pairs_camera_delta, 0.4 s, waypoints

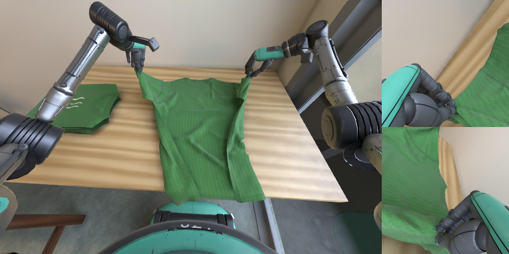R 262 -232 567, -20 44 87, -92 -38 -1, 0, tips 15 38 125, 22 51 126, 4 49 126, -12 47 122, -28 49 110. L -214 -248 529, -26 46 85, -17 84 -51, 0, tips 15 -39 125, 21 -50 126, 3 -49 126, -13 -47 122, -28 -49 109. Base. Head 3 46. Camera 1249, -1 -57 -82

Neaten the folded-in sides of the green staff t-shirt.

R: position x=+0 y=+0 z=+0 thumb thumb_x=+6 thumb_y=+45 thumb_z=-26 index index_x=-4 index_y=-27 index_z=-14 middle middle_x=+1 middle_y=-13 middle_z=-8 ring ring_x=+0 ring_y=+0 ring_z=+0 little little_x=+0 little_y=+0 little_z=+0 | L: position x=+126 y=-23 z=-41 rotation rx=-4.5 ry=+12.6 rz=-0.7 thumb thumb_x=+2 thumb_y=-15 thumb_z=-5 index index_x=-1 index_y=+8 index_z=-3 middle middle_x=+1 middle_y=+4 middle_z=-2 ring ring_x=+0 ring_y=-1 ring_z=+0 little little_x=+0 little_y=+0 little_z=+0 | base forward=+0 left=+0 turn_left=+0.0
